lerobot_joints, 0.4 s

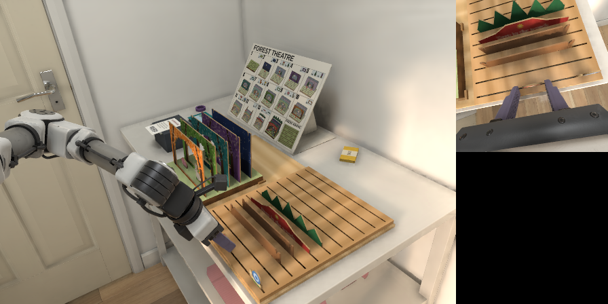R joints -75 78 109 142 -39 -79 -74, 630 2 59, 50 0 -86, 0 -100 0, 48. Torso joints 682. Base. Camera 408 -507 591, 39 77 -50, 86 -50 -9
{"j1.pos": -74.8, "j2.pos": 77.7, "j3.pos": 109.1, "j4.pos": 142.5, "j5.pos": -38.5, "j6.pos": -78.8, "j7.pos": -73.5, "grip.pos": 44, "t1.pos": 682.0, "forward.pos": 0.0, "left.pos": 0.0, "turn_left.pos": 0.0}

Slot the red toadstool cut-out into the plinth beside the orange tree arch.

{"j1.pos": -74.3, "j2.pos": 76.7, "j3.pos": 110.5, "j4.pos": 140.6, "j5.pos": -36.9, "j6.pos": -77.7, "j7.pos": -73.1, "grip.pos": 44, "t1.pos": 682.1, "forward.pos": 0.1, "left.pos": 0.2, "turn_left.pos": 0.0}
